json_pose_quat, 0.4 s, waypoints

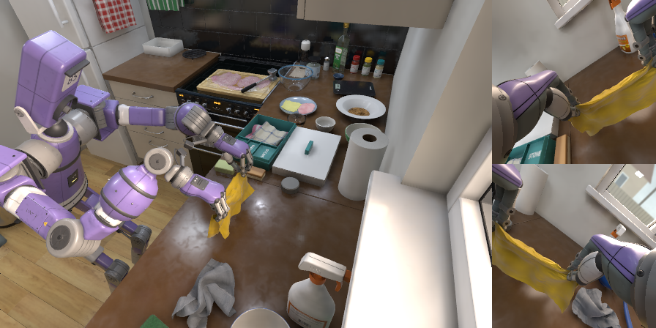R 694 -81 136, 24 -1 -97, 97 -5 24, 0, tips 15 37 125, 22 50 126, 1 51 125, -13 47 122. L 704 89 135, 24 -1 -97, -97 6 -24, 0, tips 13 -39 124, 22 -50 126, 2 -50 125, -12 -47 121. Base. Camera 934 -534 754, -25 71 -66, 96 29 -5
{"right": {"position": [0.694, -0.081, 0.136], "rotation": [0.089, 0.721, 0.682, 0.083], "gripper": 0.000, "thumb": [0.015, 0.037, 0.125], "index": [0.022, 0.050, 0.126], "middle": [0.001, 0.051, 0.125], "ring": [-0.013, 0.047, 0.122]}, "left": {"position": [0.704, 0.089, 0.135], "rotation": [0.084, -0.678, 0.725, -0.087], "gripper": 0.000, "thumb": [0.013, -0.039, 0.124], "index": [0.022, -0.050, 0.126], "middle": [0.002, -0.050, 0.125], "ring": [-0.012, -0.047, 0.121]}, "base": [0.000, 0.000, 0.000]}

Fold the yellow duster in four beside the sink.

{"right": {"thumb": [0.021, 0.077, 0.102], "index": [0.018, 0.025, 0.113], "middle": [0.005, 0.040, 0.119]}, "left": {"thumb": [0.020, -0.079, 0.102], "index": [0.018, -0.026, 0.114], "middle": [0.005, -0.037, 0.118], "ring": [-0.012, -0.048, 0.121]}}
